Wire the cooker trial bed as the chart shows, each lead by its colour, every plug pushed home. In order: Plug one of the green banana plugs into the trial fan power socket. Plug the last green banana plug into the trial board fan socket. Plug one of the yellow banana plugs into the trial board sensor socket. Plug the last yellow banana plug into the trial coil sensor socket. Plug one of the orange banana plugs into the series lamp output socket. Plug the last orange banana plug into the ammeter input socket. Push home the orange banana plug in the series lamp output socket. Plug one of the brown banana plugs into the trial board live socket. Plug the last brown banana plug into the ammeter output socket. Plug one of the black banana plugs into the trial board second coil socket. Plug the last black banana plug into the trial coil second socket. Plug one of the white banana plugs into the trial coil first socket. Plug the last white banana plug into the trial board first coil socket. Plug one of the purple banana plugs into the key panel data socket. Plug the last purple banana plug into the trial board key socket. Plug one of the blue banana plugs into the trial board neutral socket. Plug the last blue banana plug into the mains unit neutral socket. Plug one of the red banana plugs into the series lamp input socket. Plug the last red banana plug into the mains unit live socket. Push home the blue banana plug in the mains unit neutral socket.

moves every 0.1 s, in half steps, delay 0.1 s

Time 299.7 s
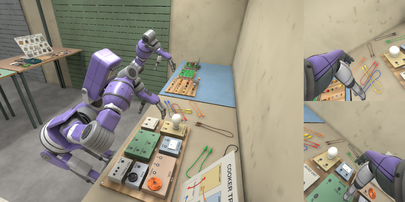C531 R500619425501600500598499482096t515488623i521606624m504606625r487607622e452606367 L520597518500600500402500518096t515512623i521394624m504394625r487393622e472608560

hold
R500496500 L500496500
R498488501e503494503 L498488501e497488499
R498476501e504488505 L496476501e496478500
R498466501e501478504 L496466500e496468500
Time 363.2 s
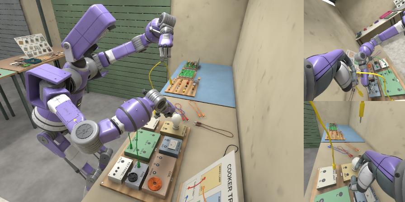C531 R514631436479593531583500556013t518527606i517567607m506544575r490540566e445604364 L513564450500598478507522597000t517465606i520452607m507455563r490457556e480560535

L492496481
L497498490
hold
hold
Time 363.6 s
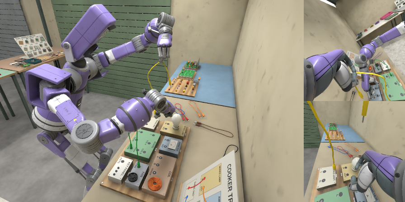C531 R514631436479593531583500556013t518527606i517567607m506544575r490540566e445604364 L511563446500597477507523597000t517465606i520452607m507455563r490457556e481560533

hold
hold
hold
hold
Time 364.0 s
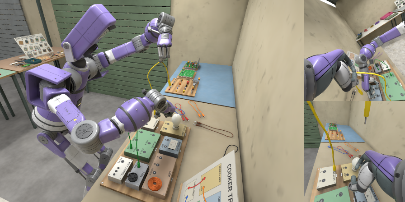C531 R514631436479593531583500556013t518527606i517567607m506544575r490540566e445604364 L511563446500597477507523597000t517465606i520452607m507455563r490457556e481560533

hold
hold
hold
hold
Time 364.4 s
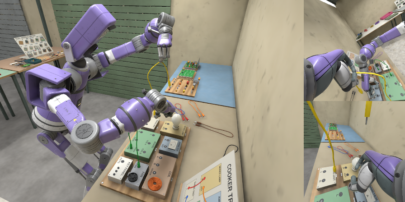C531 R514631436479593531583500556013t518527606i517567607m506544575r490540566e445604364 L511563446500597477507523597000t517465606i520452607m507455563r490457556e481560533

hold
hold
hold
hold
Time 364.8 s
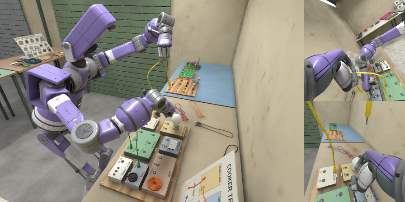C531 R514631436479593531583500556013t518527606i517567607m506544575r490540566e445604364 L511563447500597477507523597000t517465606i520452607m507455563r490457556e481560533

hold
hold
hold
hold
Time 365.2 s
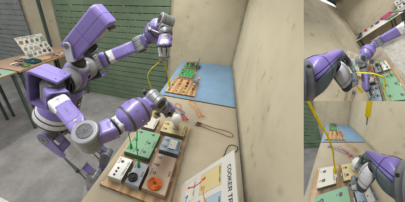C531 R514631436479593531583500556013t518527606i517567607m506544575r490540566e445604364 L511563447500597477507523597000t517465606i520452607m507455563r490457556e481560533

hold
hold
R489508517
R479518534500500498500
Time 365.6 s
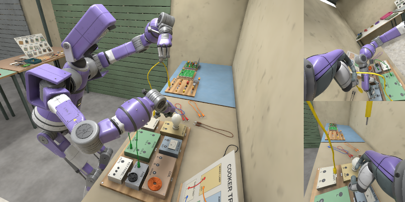C531 R513631436479593531583500556013t518527606i517567607m506544575r490540566e445604364 L511563446500597477507523597000t517465606i520452607m507455563r490457556e481560533

R476520542498500498500
R474518545498500498500
R476510540
R475506536e504498504
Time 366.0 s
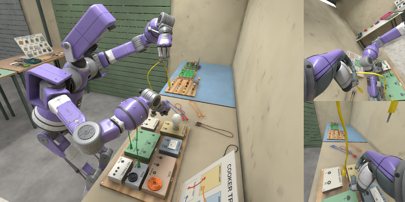C531 R508635446481594529583499556013t518527606i517567607m506544575r490540566e446606366 L511563447500597477507523597000t517465606i520452607m507455563r490457556e481560533

R479502532
R482500526
R489500515
hold
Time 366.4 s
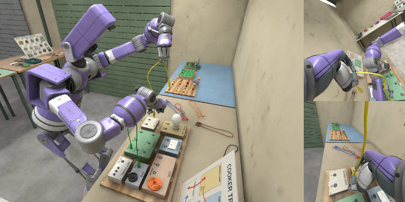C531 R504636452481594530583499556013t518527606i517567607m506544575r490540566e447606366 L511563447500597477507523597000t517465606i520452607m507455563r490457556e481560533

hold
hold
hold
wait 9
R498500496t500504500i501496500
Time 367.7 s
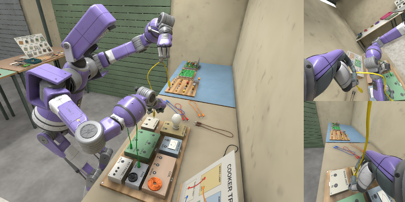C531 R504636452481594530583499556013t518527606i517567607m506544575r490540566e447606366 L511563447500597477507523597000t517465606i520452607m507455563r490457556e481560533

R497500492t500505500
Ri500495500
Ri500496500
Ri500496500
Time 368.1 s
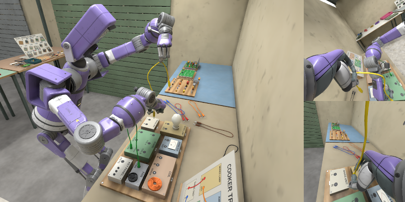C531 R504636451481594530583499556006t518532606i518562608m507544575r490540566e446606366 L511563446500597477507523597000t517465606i520452607m507455563r490457556e481560533

Rt500502500i501495500
Rt500503500i501495500
Rt500503500i501495500
Rt500503500i500495500
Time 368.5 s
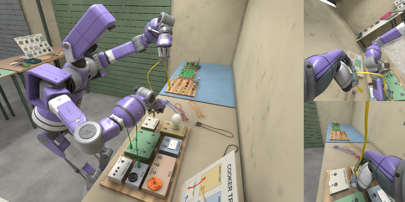C531 R504636451481594530583499556001t518534606i519556608m507544575r490540566e446606366 L511563446500597477507523597000t517465606i520452607m507455563r490457556e481560533

Rt500503500i500495500
Rt500503500
Rt500501499i500498499
Rt500505497i501494497m500500498r500500498
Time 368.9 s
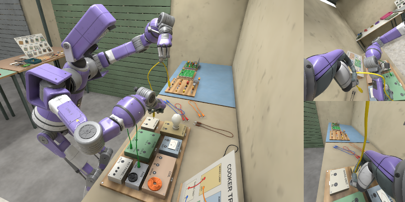C531 R504636451481594530583499556000t518536607i519553609m507544575r490540566e446606366 L511563447500597477507523597000t517465606i520452607m507455563r490457556e481560533

Rt501509495i502490494m500500497r500500497
Rt501511495i502490494m500500497
Rt501511494m500500497r500500497
Ri501490493m500500497r500500497
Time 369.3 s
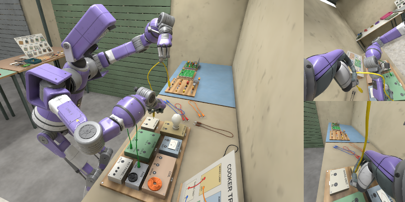C531 R504636451481594530583499556000t518536607i520553609m507544571r490540563e446606366 L511563447500597477507523597000t517465606i520452607m507455563r490457556e481560533

Rm500500497
Rm500500497r500500497
hold
Rm500500497r500501497
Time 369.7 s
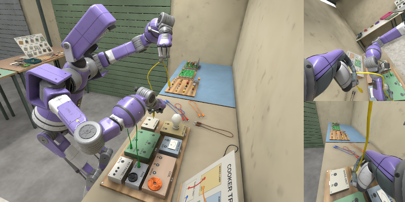C531 R504636451481594530583499556000t517536606i521553608m507544567r490540559e446606366 L511563447500597477507523597000t517465606i520452607m507455563r490457556e481560533

R495496490500502500500 L498506500500502500500
R488484473500504500500m500500497r500501498 L496518498498506500500
R478472456498508500500 L492532497498510500500
R470464440498512498500 L489540495498510500500
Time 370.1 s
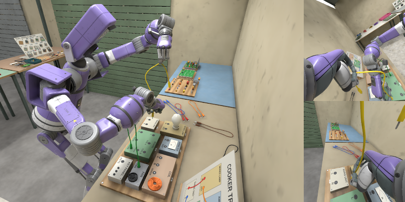C531 R501632445482594530584499554000t517536606i521553608m507544564r490542557e442604362 L510567446499597476511524597000t517465606i520452607m507455563r490457556e482563533

R462460433498514498500m500501498r500501499 L488546495496512498500
R455454426498516500500 L488552495496514498500e505530512
R453454422498520502500e427464448 L485556493496516500500e505534512
R450456416498526500500e415460449 L485564493494518501500e505542510
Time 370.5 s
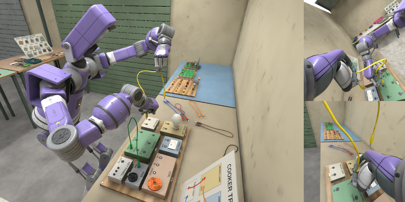C531 R492623429486594530591499542000t517536606i521553608m507545562r490543556e428598350 L507578445497596474521526594000t517465606i520452607m507455563r490457556e483570536

R457466420496528500500e416464457 L483564493494518499500
R465482423496528500500 L483566493496518498500
R476496434496524500500 L485560493496518498500
R485516449498518500500 L487558493496516498500
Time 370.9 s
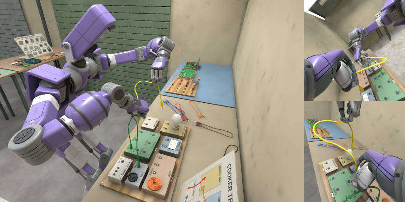C531 R484618413494595530597499523000t517536606i521553608m507545562r490543556e410592343 L504592443495595470534530589000t517465606i520452607m507455563r490457556e484580537

R495532466498512500500 L488552495496514500500
R499544484t502507496i500492495r500501500 L489546495496512500500
R500550498t501505498i499494497 L491538495496510498500
R502554500500500502500 L492534497498510498500
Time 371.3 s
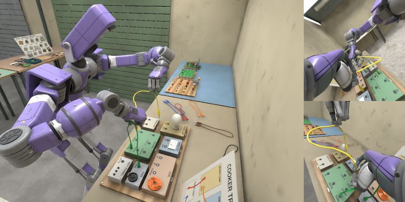C531 R483626409495595530598500517000t517536606i522552608m507545562r490543556e405592342 L502601442492594468541532585000t517465606i520452607m507455563r490457556e484586537

R502552500m500500501 L492526499498508500500
R500552500 L494522497498506500500e498508502
R500552500 L496514498
R500554500t501506497 L498506500
